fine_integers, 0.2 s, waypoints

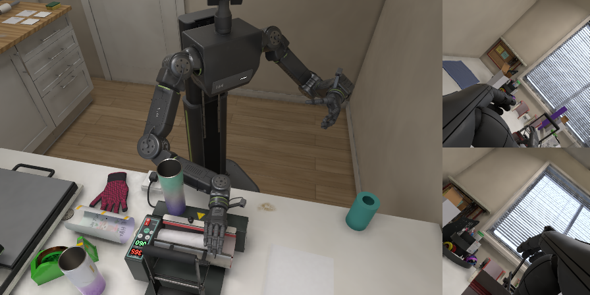R 635 -385 175, 64 -48 -60, 47 -38 80, 81, tips 14 -11 103, 18 90 104, 3 89 106, -11 90 102, -24 87 86. L 499 81 395, -19 -98 -1, -98 19 9, 81, tips 13 10 103, 18 -89 104, 3 -89 105, -11 -90 102, -24 -88 86. Camera 994 -604 994, -61 38 -70, 54 84 0
63469,-38486,17520,20375,9968,5145,8060,1438,-1064,10331,1768,8954,10367,329,8934,10572,-1070,8973,10249,-2364,8704,8624,49868,8072,39482,11206,-12488,9937,8060,1263,1028,10332,1775,-8898,10428,333,-8947,10526,-1057,-9014,10208,-2362,-8787,8575

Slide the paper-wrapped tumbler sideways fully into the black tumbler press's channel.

63671,-37743,19139,20282,10081,5062,8050,187,-1210,10050,1770,8958,10365,334,8952,10569,-1064,8970,10252,-2415,8823,8529,49824,8059,39554,11213,-12507,9945,8060,1263,1028,10332,1776,-8898,10428,333,-8947,10526,-1057,-9014,10208,-2362,-8787,8575
